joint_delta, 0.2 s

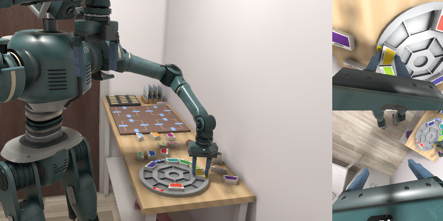R joints 137 33 -97 106 -47 98 -107, 336 -105 503, 0 0 -100, 0 100 0, 110. L joints 58 61 -85 87 -104 66 -26, 441 373 37, 0 -1 -100, -81 -58 1, 42. Torso joints 487. Base. Camera 940 -722 683, -50 81 -32, 83 55 7

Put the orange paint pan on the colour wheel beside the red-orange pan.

L511511506518505517503500
